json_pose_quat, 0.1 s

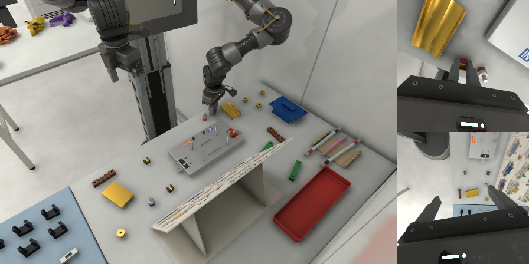R 441 -220 353, 0 0 -100, 91 43 0, 110. L 350 129 15, 0 0 -100, 44 -90 0, 16. Base. Camera 1077 -318 797, -61 31 -73, 47 88 -2
{"right": {"position": [0.441, -0.220, 0.353], "rotation": [0.001, 0.536, 0.844, 0.002], "gripper": 0.110}, "left": {"position": [0.350, 0.129, 0.015], "rotation": [0.001, 0.974, 0.226, -0.002], "gripper": 0.016}, "base": [0.000, 0.000, 0.000]}

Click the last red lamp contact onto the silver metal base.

{"left": {"position": [0.350, 0.129, 0.019], "gripper": 0.000}}
